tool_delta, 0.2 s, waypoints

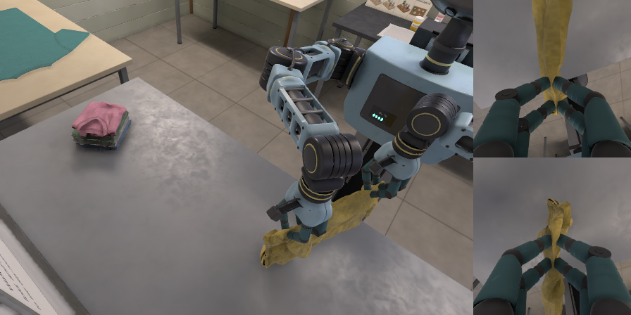R 170 531 294, 0 100 0, -48 0 88, 0, tips 18 -5 131, 19 11 131, -19 9 130, -19 -6 130. L 379 532 410, -1 100 0, -49 -1 87, 0, tips 19 7 130, 19 -9 130, -19 -2 130, -19 13 130. Base. Camera 787, 6 74 67, 100 -9 0

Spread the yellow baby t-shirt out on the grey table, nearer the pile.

R505513483500500515500t501538466i500450446m500453447r500546446 L510483483501500515500t500463467i500548446m500544443r500451449
